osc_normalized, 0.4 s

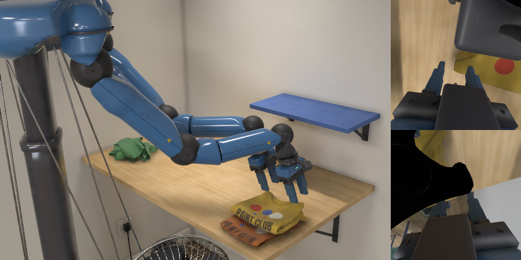R 698 -182 89, 27 -7 -96, 83 52 20, 45. L 634 -76 88, 27 -6 -96, -83 -52 -20, 45. Base. Camera 159 -1428 815, 15 93 -34, 98 -17 -4

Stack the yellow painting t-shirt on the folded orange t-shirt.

[-0.009, -0.010, 0.137, 0.000, 0.000, 0.000, 0.04, -0.014, -0.010, 0.144, 0.000, 0.000, 0.000, 0.04, 0.000, 0.000, 0.000]
